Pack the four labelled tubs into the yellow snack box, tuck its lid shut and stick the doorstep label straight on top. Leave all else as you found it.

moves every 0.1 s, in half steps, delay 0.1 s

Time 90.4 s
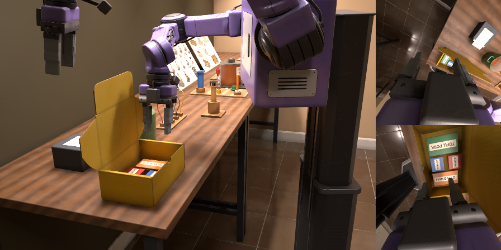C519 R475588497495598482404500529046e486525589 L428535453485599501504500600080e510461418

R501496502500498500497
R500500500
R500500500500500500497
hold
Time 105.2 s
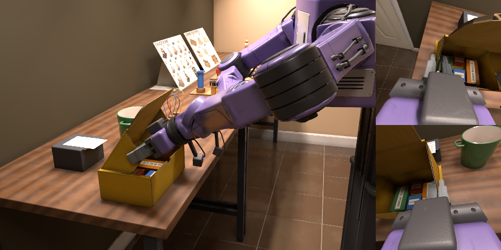C519 R479598513413539530532500595006e537560578 L461592464421555528533500594016e535528378

L526482490
L543470485
L555462482
L546466480498502501500
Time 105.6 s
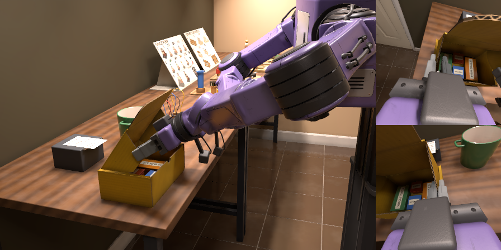C519 R479598513413539530532500595006e537560578 L466589462421555527533500594016e538527376

L524478480496506500500
L499488475490512497503
L482494466483522494500
L473490459476528494503
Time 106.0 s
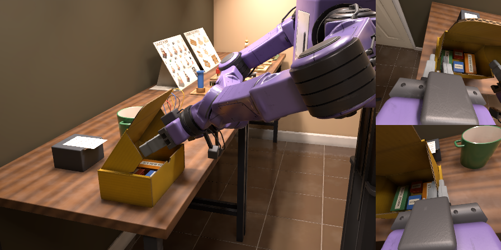C519 R479598513413539530532500595006e537560578 L469585457423557529539505592019e547524371

L470486456472534494500
L468478463472534494507
L466468475472536494500
L468460489471536492509
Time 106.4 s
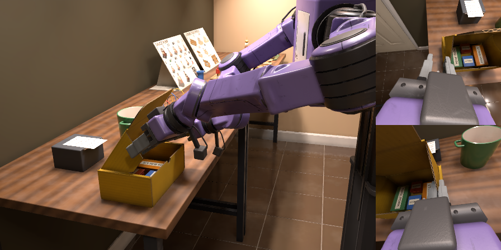C519 R479598513413539530532500595006e537560578 L465582451431564533555516582029e551522369

L468452502469538493500
L470448510469538493509
L471444514469536493500
L472444516469536493509
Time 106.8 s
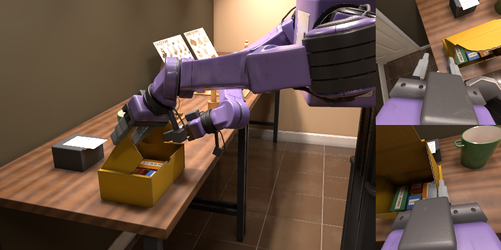C519 R479598513413539530532500595006e537560578 L458573451442574535573528562047e546517371

L472442516469536493500e456474524
L472444516471538492509
L473444513471536492500
L474446515472536494507
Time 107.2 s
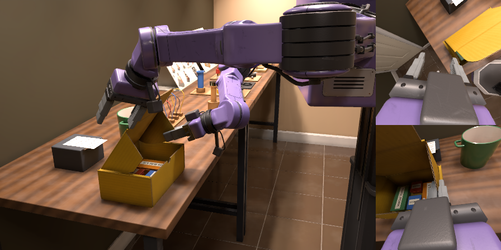C519 R479598513413539530532500595006e537560578 L453563454453582532586534538065e538512376

L478448520472536494500
L487460533470536495500
L501474551469536493500
L515490571469536493500
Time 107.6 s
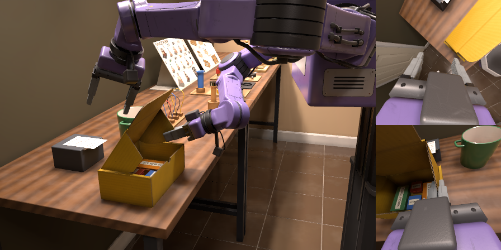C519 R479598513413539530533500595006e537560578 L451556458461588527592536516072e532507381

L528502586469536493500
L533508594470534495503e445474573
L536510597472534494500
L538512590474532493500
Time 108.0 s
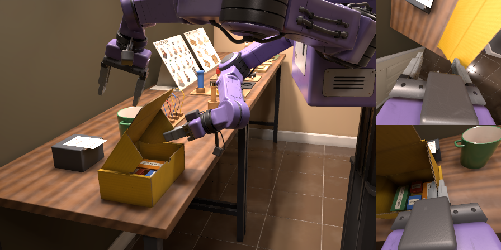C519 R479598513413539530532500595006e537560578 L456557475471594516594532486075e520500396

L539514577476530494500
L543524554481522497500
L544534524490512497500
L542544498
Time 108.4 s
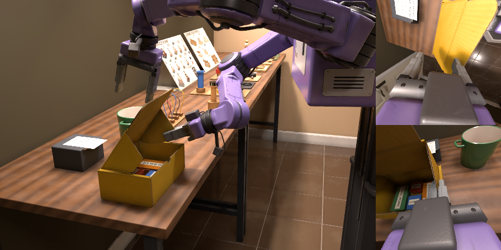C519 R479598513413539530532500595006e537560578 L464560485475596509591527469075e515497406

L536554488e505520479
L530562490e501530480
L525566492
L515568494500500500500
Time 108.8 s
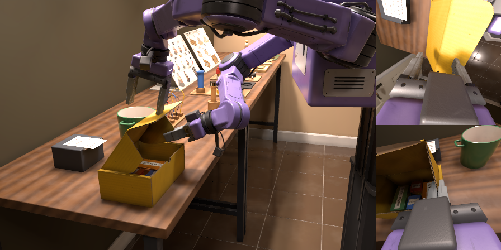C519 R479598513413539530532500595006e538560578 L469569483475597508591526469075e516501403

L504566499
L490564502500500500495
L477556507501500502500
L471548509501500504495
